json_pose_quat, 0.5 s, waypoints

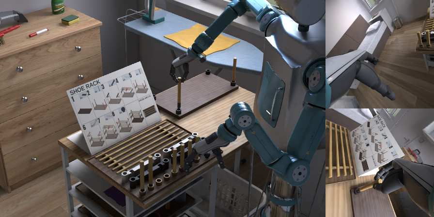R 357 -505 205, 1 0 -100, 96 -28 1, 8, tips 15 34 124, 24 57 125, 6 58 125. L 443 311 325, 0 0 -100, -100 0 0, 96, tips 15 12 123, 21 -106 124, 4 -106 125. Base. Camera 811 1601 1362, -15 -84 -52, -98 17 0
{"right": {"position": [0.357, -0.505, 0.205], "rotation": [0.003, 0.799, 0.602, 0.002], "gripper": 0.008, "thumb": [0.015, 0.034, 0.124], "index": [0.024, 0.057, 0.125], "middle": [0.006, 0.058, 0.125]}, "left": {"position": [0.443, 0.311, 0.325], "rotation": [0.000, -0.707, 0.707, 0.000], "gripper": 0.096, "thumb": [0.015, 0.012, 0.123], "index": [0.021, -0.106, 0.124], "middle": [0.004, -0.106, 0.125]}, "base": [0.000, 0.000, 0.000]}

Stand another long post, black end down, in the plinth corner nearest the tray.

{"right": {"position": [0.360, -0.502, 0.197], "rotation": [0.016, 0.799, 0.601, -0.011], "gripper": 0.000, "thumb": [0.015, 0.041, 0.122], "index": [0.023, 0.053, 0.123], "middle": [0.006, 0.054, 0.124]}, "left": {"position": [0.444, 0.311, 0.324]}}
